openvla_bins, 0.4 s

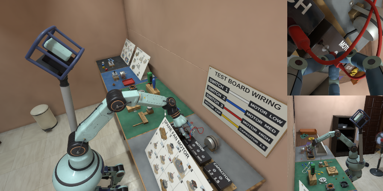R 298 264 962, 54 84 1, 43 -26 -87, 7, tips 0 -9 143, 12 4 144, -12 4 144. Base. Camera 899, -9 -80 -59

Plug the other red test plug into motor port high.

128 132 129 128 128 128 0 128 128 128 128 128 128 128 128 128 128 128 128
